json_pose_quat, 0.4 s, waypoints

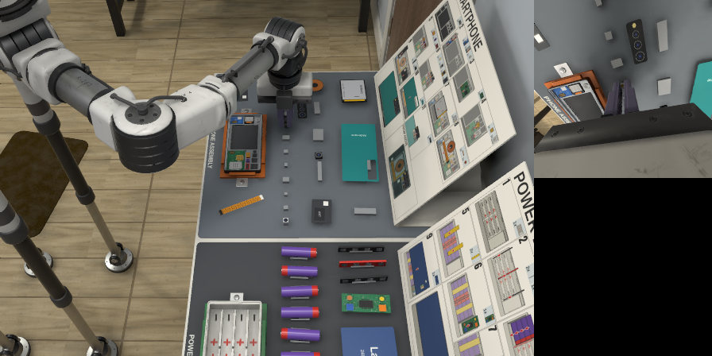R 712 37 25, 0 -1 -100, 100 -6 0, 6. Base. Camera 705 -830 936, -3 61 -79, 100 0 -4
{"arm": {"position": [0.712, 0.037, 0.025], "rotation": [0.002, 0.727, 0.686, -0.002], "gripper": 0.006}, "base": [0.000, 0.000, 0.000]}

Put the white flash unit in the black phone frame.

{"arm": {"position": [0.697, 0.019, 0.039], "rotation": [-0.001, 0.838, 0.546, -0.002], "gripper": 0.007}, "base": [0.000, 0.000, 0.001]}
